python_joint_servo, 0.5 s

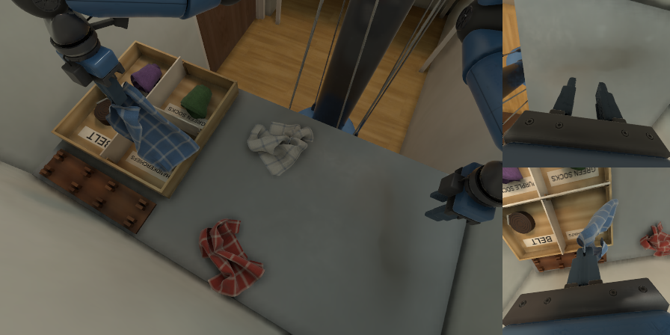R joints 23 20 96 2 -113 -24, 516 -397 293, 7 1 -100, -3 100 0, 2. L joints 18 -8 110 0 -103 -107, 371 312 186, 0 0 -100, 100 3 0, 36. Torso joints 836. Base. Camera 665 47 731, -31 -22 -93, -49 87 -4
right.servo_j([0.410, 0.344, 1.678, 0.035, -1.964, -0.424])
right.gripper.move(0.002)
left.servo_j([0.320, -0.133, 1.926, -0.001, -1.794, -1.860])
left.gripper.move(0.036)
torso.move(0.836)
base.move(0.000, 0.000, 0.000)

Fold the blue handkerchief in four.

right.servo_j([0.435, 0.369, 1.606, 0.021, -1.944, -0.454])
right.gripper.move(0.001)
